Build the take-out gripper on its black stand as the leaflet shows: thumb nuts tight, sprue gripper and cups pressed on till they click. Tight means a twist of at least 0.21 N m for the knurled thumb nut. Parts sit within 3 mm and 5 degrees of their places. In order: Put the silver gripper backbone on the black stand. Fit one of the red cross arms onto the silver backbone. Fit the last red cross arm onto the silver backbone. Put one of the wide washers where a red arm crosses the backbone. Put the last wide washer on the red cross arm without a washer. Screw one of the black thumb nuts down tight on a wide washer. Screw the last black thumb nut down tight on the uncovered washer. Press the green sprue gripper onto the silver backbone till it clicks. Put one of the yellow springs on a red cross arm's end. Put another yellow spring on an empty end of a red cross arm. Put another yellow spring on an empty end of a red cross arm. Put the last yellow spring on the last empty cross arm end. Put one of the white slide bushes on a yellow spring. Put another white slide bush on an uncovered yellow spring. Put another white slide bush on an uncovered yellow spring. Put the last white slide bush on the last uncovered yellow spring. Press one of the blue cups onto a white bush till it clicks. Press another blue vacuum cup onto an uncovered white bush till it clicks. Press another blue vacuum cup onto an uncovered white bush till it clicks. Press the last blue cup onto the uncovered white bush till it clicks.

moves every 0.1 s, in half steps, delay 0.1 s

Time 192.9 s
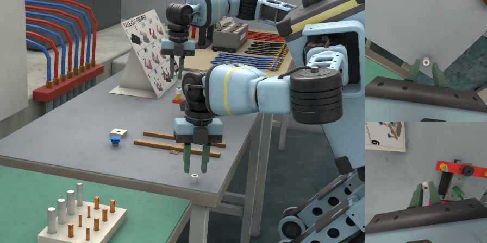C519 R505625712499600500600501508017e564567758 L517646561500600500599500516032e570579506

R542486545
R528498531
R513502516
hold
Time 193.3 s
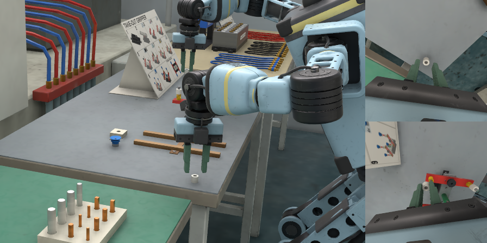C519 R513622721500600500600500508017e574564768 L517646561500600500599500516032e570579506

R502500501
hold
R500500500
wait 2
R507502493
R515502488
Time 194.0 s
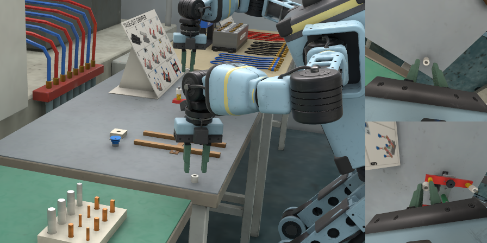C519 R513622721500600500600500508017e574564768 L517646561500600500599500516032e570579506

R515502488
R511504491
R506506494
R503508499
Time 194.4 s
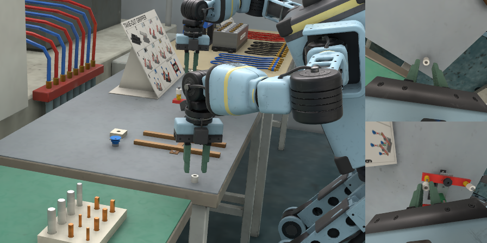C519 R516623719500600500600500508017e574565769 L517646561500600500599500516032e570579506

R501510503
R501510503
R499510502
R500510500
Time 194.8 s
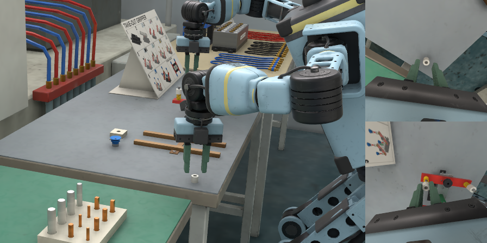C519 R516625719500600500600500508017e574566769 L517646561500600500599500516032e570579506

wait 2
R500500500
hold
R500502500 L500502500
R500512500 L500512500
